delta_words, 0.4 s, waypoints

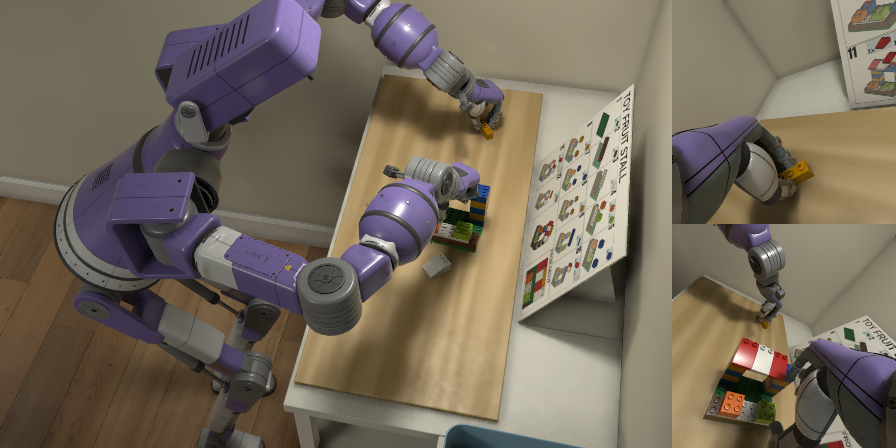R 158 1348 1093, 4 100 2, 61 -4 79, 38, tips 15 11 114, 15 84 115, 6 44 73, -10 41 64. L 260 1464 1420, 0 100 0, -89 0 -46, 10, tips 15 -34 124, 25 -58 126, 6 -60 125, -10 -43 55. Base. Camera 1498, -4 79 62, 100 5 0

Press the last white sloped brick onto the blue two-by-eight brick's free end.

R left 27 down 74 near 48 tipaway 1 cw 18 open 1t501501499i500500501m500500501r500500502 L down 1 close 10t504472488i496516493m500512494r500501500 B500500500
